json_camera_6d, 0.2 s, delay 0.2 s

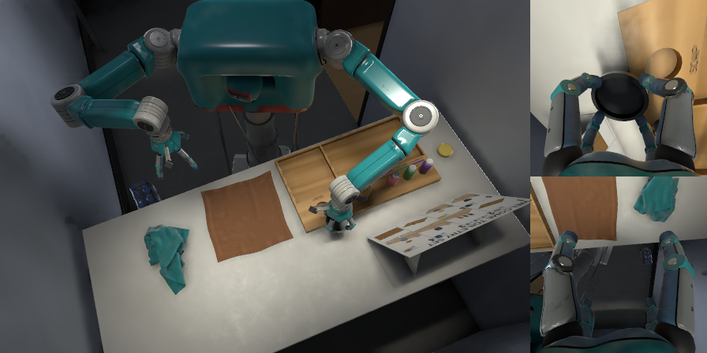R -268 -58 1155, 7 44 89, -87 -41 27, 126, tips 0 -73 123, 72 0 123, 0 72 123, -72 0 123. L 246 149 1324, 7 51 86, -77 -52 37, 69, tips 0 43 123, 38 0 123, 0 -39 123, -44 0 123. Base. Camera 1355, -6 -44 -90
{"right": {"position": [-0.268, -0.058, 1.155], "rotation": [-0.481, 0.800, -0.359, -0.874, -0.406, 0.267], "gripper": 0.126, "thumb": [0.000, -0.073, 0.123], "index": [0.072, 0.000, 0.123], "middle": [0.000, 0.072, 0.123], "ring": [-0.072, 0.000, 0.123]}, "left": {"position": [0.246, 0.149, 1.324], "rotation": [-0.633, 0.689, -0.355, -0.771, -0.518, 0.370], "gripper": 0.069, "thumb": [0.000, 0.043, 0.123], "index": [0.038, 0.000, 0.123], "middle": [0.000, -0.039, 0.123], "ring": [-0.044, 0.000, 0.123]}, "base": [0.000, 0.000, 0.000]}

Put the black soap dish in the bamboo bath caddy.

{"right": {"position": [-0.268, -0.059, 1.155], "rotation": [-0.481, 0.800, -0.359, -0.874, -0.406, 0.268], "gripper": 0.126, "thumb": [0.000, -0.073, 0.123], "index": [0.072, 0.000, 0.123], "middle": [0.000, 0.072, 0.123], "ring": [-0.072, 0.000, 0.123]}, "left": {"position": [0.223, 0.091, 1.354], "rotation": [-0.632, 0.695, -0.343, -0.772, -0.526, 0.357], "gripper": 0.054, "thumb": [0.000, 0.030, 0.121], "index": [0.021, 0.000, 0.119], "middle": [0.000, -0.022, 0.119], "ring": [-0.026, 0.000, 0.120]}, "base": [0.000, 0.000, 0.000]}
